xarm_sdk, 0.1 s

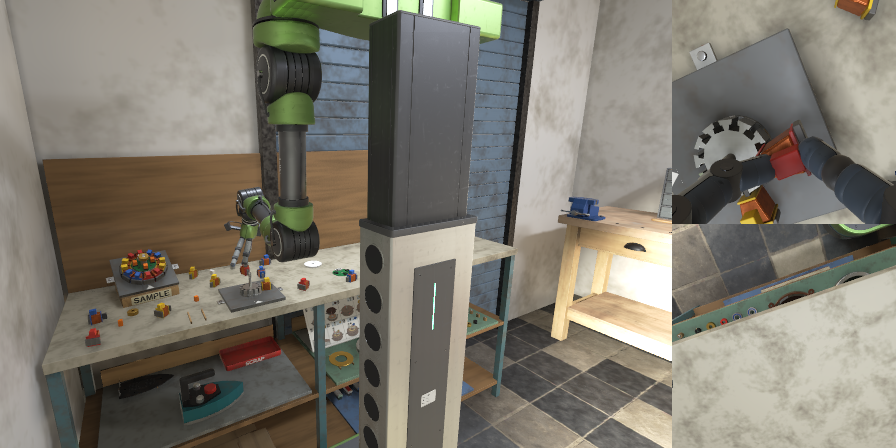R 267 -481 252, 0 0 -100, 25 97 0, 126, tips 0 -75 146, 12 74 147, -12 74 147. L 476 248 101, -3 26 -97, 87 -46 -15, 57, tips 0 17 146, 12 -104 128, -12 -11 143. Base. Camera -714 556 519, 84 -48 -23, -50 -87 -1
right.set_servo_cartesian([267.4, -480.5, 251.9, 179.9, 0.0, 165.8])
right.set_gripper_position(850)
right.move_thumb(0.0, -74.9, 145.6)
right.move_index(11.5, 73.7, 146.7)
right.move_middle(-11.5, 73.7, 146.7)
left.set_servo_cartesian([475.6, 247.8, 101.3, -171.0, -12.3, 60.0])
left.set_gripper_position(382)
left.move_thumb(0.0, 16.7, 146.0)
left.move_index(11.5, -103.7, 128.0)
left.move_middle(-11.5, -10.6, 143.1)
base.move(0.0, 0.0, 0.0)

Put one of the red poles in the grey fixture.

right.set_servo_cartesian([267.5, -480.6, 251.9, 179.9, 0.1, 165.8])
right.move_index(11.5, 73.6, 146.7)
right.move_middle(-11.5, 73.6, 146.7)
left.set_servo_cartesian([473.5, 249.2, 95.8, -173.4, -13.0, 60.1])
left.set_gripper_position(281)
left.move_thumb(0.0, 7.4, 142.8)
left.move_index(11.5, -102.9, 128.6)
left.move_middle(-11.5, 0.7, 138.1)
base.move(0.1, 0.0, 0.0)
